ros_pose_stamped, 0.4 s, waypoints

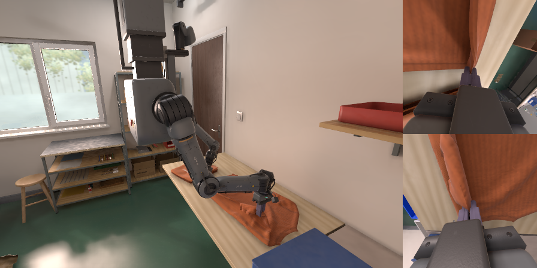R 481 -253 886, -10 -1 -99, 99 11 -10, 7. L 381 263 846, -43 -5 -90, -90 -11 43, 4. Base. Camera -182 -924 1587, 42 87 -27, 90 -44 -2
right_pose: {position: {x: 0.4814, y: -0.2533, z: 0.8857}, orientation: {x: -0.666, y: -0.744, z: 0.037, w: 0.036}}
right_gripper: {position: 0.0069}
left_pose: {position: {x: 0.3810, y: 0.2634, z: 0.8461}, orientation: {x: 0.729, y: -0.647, z: -0.147, w: 0.166}}
left_gripper: {position: 0.0040}
base: {forward: 0.0000, left: 0.0000, turn_left: 0.000}

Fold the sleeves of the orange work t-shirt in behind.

right_pose: {position: {x: 0.5111, y: -0.2498, z: 0.8467}, orientation: {x: -0.665, y: -0.744, z: 0.048, w: 0.042}}
right_gripper: {position: 0.0052}
left_pose: {position: {x: 0.3930, y: 0.2643, z: 0.8316}, orientation: {x: 0.724, y: -0.641, z: -0.168, w: 0.190}}
left_gripper: {position: 0.0000}
base: {forward: 0.0000, left: 0.0001, turn_left: 0.000}
